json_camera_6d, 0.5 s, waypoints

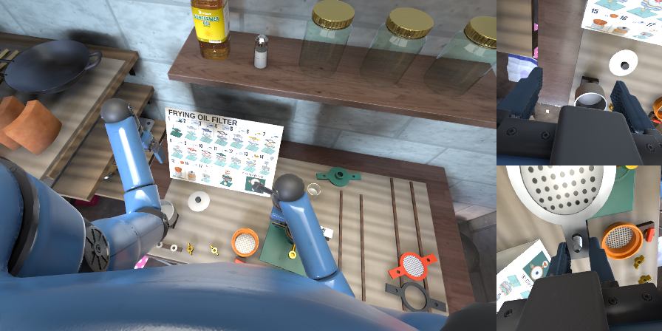R 102 167 791, 0 49 87, -34 82 -46, 28. L -354 -34 828, 0 49 87, 98 17 -9, 94. Base. Camera 1734, 0 -49 -87
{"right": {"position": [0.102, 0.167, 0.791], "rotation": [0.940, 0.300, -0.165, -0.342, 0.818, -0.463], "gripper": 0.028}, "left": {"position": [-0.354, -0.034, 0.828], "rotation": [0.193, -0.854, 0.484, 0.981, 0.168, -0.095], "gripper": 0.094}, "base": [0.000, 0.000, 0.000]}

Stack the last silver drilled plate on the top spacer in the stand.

{"right": {"position": [0.103, 0.177, 0.808], "rotation": [0.940, 0.299, -0.167, -0.342, 0.817, -0.464], "gripper": 0.041}, "left": {"position": [-0.354, -0.034, 0.829], "rotation": [0.193, -0.853, 0.484, 0.981, 0.168, -0.094], "gripper": 0.094}, "base": [0.000, 0.000, 0.000]}
